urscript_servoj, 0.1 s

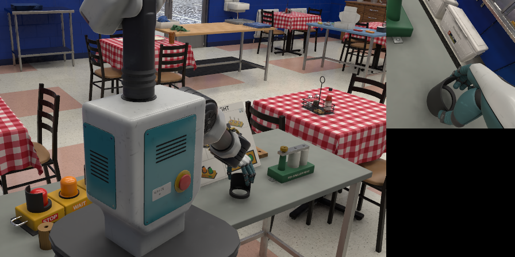R joints 10 53 54 25 -102 131, 205 -712 76, 0 0 -100, -94 -34 0, 61, tips 14 13 124, 22 96 125, 4 82 124, -12 87 122, -27 89 109. Torso joints 450. Base. Camera -606 530 854, 60 -71 -37, -75 -66 4
servoj([0.1714, 0.9169, 0.9367, 0.4396, -1.7818, 2.2920])
rq_move(92)
set_thumb([0.014, 0.013, 0.124])
set_index([0.022, 0.096, 0.125])
set_middle([0.004, 0.082, 0.124])
set_ring([-0.012, 0.087, 0.122])
set_little([-0.027, 0.089, 0.109])
set_torso([0.450])
set_base([0.000, 0.000, 0.0000])

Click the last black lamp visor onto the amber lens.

servoj([0.1102, 0.9854, 1.0995, 0.5206, -1.8493, 2.2932])
rq_move(137)
set_thumb([0.016, 0.030, 0.122])
set_index([0.021, 0.077, 0.125])
set_middle([0.004, 0.077, 0.125])
set_ring([-0.012, 0.082, 0.122])
set_little([-0.027, 0.085, 0.109])
